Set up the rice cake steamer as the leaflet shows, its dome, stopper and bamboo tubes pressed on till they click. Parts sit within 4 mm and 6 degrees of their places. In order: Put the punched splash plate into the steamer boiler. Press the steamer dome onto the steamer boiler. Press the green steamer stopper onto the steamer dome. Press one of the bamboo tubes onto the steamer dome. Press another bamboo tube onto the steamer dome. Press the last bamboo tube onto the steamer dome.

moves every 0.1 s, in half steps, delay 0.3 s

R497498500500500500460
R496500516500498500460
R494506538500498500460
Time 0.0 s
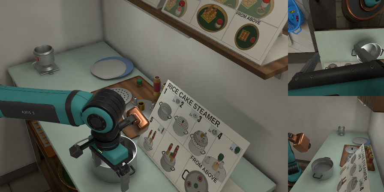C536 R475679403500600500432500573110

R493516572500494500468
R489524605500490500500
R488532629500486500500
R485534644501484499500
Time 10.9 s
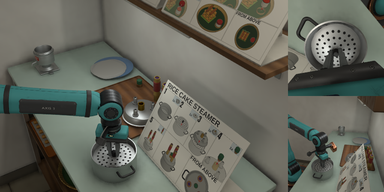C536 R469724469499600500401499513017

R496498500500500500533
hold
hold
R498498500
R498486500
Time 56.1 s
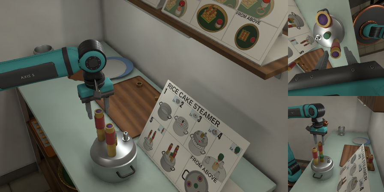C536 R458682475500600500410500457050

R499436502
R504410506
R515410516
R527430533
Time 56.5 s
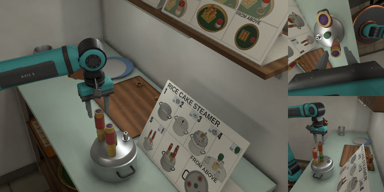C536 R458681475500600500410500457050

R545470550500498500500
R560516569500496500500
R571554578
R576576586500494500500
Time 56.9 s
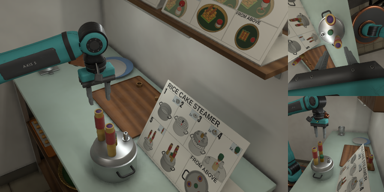C536 R461667478500600500410500457050

R577586587500492500500
R578586590500492500500
R579584592500492500500
R579580594503490499500
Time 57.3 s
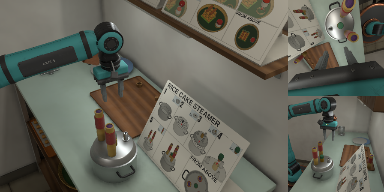C536 R470673488500600499411500455050

R583572599503490499500
R587558603503490499500
R594540605501490498500
R601520604501490498500
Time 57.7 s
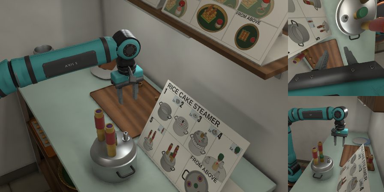C536 R484688504499600499413499451050

R606506600501490498500
R609494597501492498500
R613486594500492500500
R616480593501494498500
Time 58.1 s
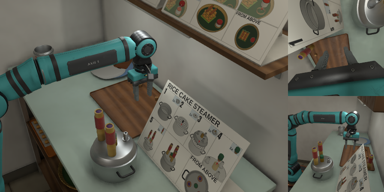C536 R499694520500600500416500446050

R612484588500494500500
R602496580
R583518566
R558546546501498498500
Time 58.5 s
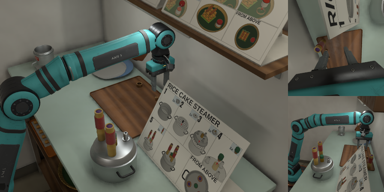C536 R514693532500600500418499443050

R535558527
R515556513
R505540506
hold
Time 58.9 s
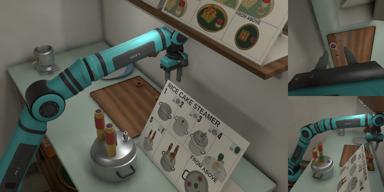C536 R530696544499600500419499442050

hold
hold
hold
R497518498
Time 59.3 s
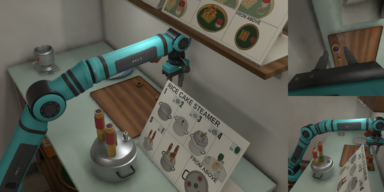C536 R531703545500600500419500442050

R497538498
R496548499
R497546500
R497530500
hold
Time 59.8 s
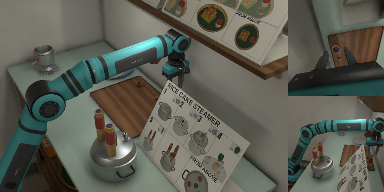C536 R531705545500600500419500442050

hold
R497498500500500500460
R497498500500500500460
R497498500500500500463
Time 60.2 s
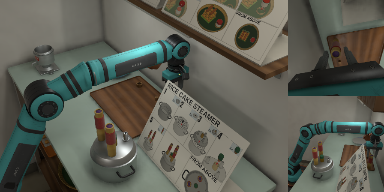C536 R531711545500600500419500442050

hold
hold
hold
hold
hold
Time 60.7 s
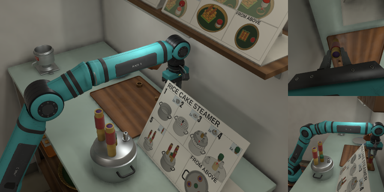C536 R531711545500600500419500442029

R497474500
R497450500
R496414499
R491392499
R476394492
R456412486
R424450472
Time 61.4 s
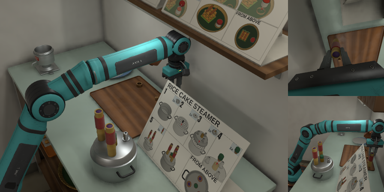C536 R531704545500600500419500442029

R397480462
R375504451
R365516447
R363520440
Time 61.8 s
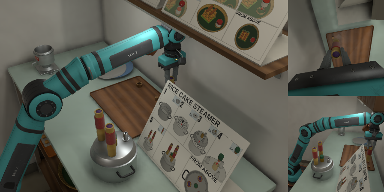C536 R525692543500600500419500442029

R364522436
R369518425
R379510415
R401492399
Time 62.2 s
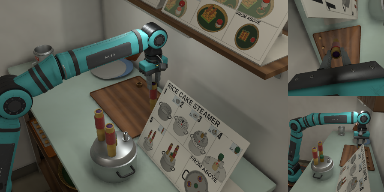C536 R505695535500600500419500442029

R422472387
R446448380
R462430379
R477414379
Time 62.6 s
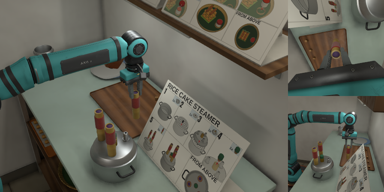C536 R488696522500600500419500442029

R486406381
R490400381
R492398385
R495406392
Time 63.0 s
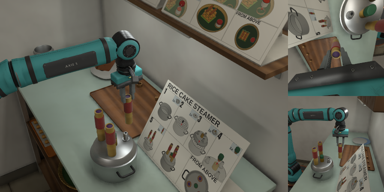C536 R482686503500600501419500441029

R496420400
R495452415
R495484432
R496512455
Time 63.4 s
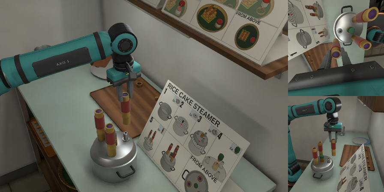C536 R481672486500600501419501441029

R496526475
R498522489
R498512496
hold
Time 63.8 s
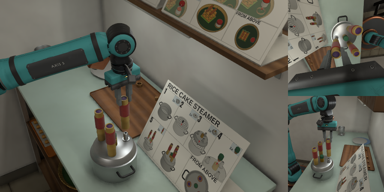C536 R481670476500600500419500442029

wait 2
R497506500
R497516500
R497528500
R496532499
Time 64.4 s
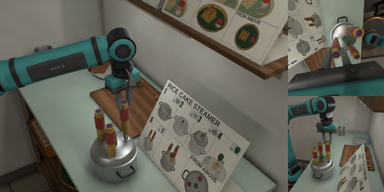C536 R481672475500600500419500442029

R496534499
R496534499
R497534500
R497532500
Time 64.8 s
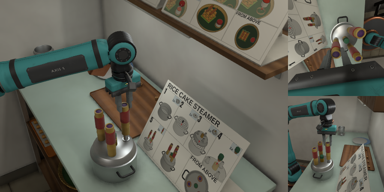C536 R481676475500600500419500442029

R497528500
R497524500
R497520500
hold
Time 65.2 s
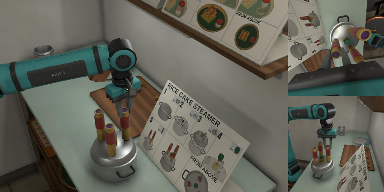C536 R481681475500600500419500442029

hold
R497520500
hold
hold
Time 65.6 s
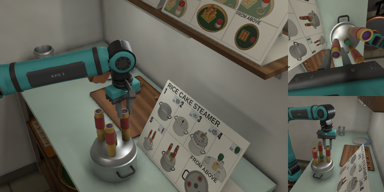C536 R481682475500600500419501442029

R497510500
R497502500
R497498500
R497492498
hold
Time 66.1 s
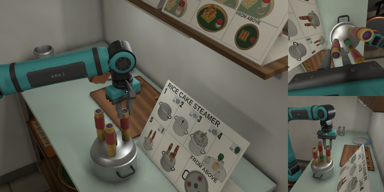C536 R481682475500600500419500441029

hold
hold
R496492499500500500521
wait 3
R497494500
